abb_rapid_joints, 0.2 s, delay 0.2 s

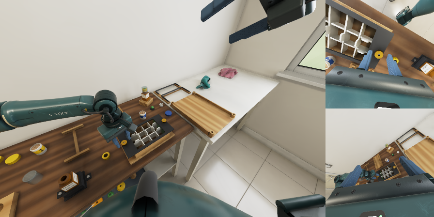R joints 93 57 -33 123 -87 89 60, 402 -177 479, 69 50 -52, 32 -86 -40, 110. L joints 88 41 -96 116 -94 84 -62, 393 133 88, 0 -1 -100, -68 73 0, 42. Torso joints 364. Base. Camera 113 -9 500, 75 -8 -66, -11 -99 0
T_ROB_R: MoveAbsJ [92.8,56.6,-33.2,122.8,-87.4,88.9,60.4], vmax, fine, tool0;
T_ROB_R: g_MoveTo 110.0;
T_ROB_L: MoveAbsJ [87.7,41.1,-95.6,115.8,-94.5,84.0,-61.9], vmax, fine, tool0;
T_ROB_L: g_MoveTo 42.2;
Set_torso [364.1];
Set_base [0.0,0.0,0.0];

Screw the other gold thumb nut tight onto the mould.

T_ROB_L: MoveAbsJ [87.3,41.0,-95.9,115.4,-95.0,83.6,-62.3], vmax, fine, tool0;
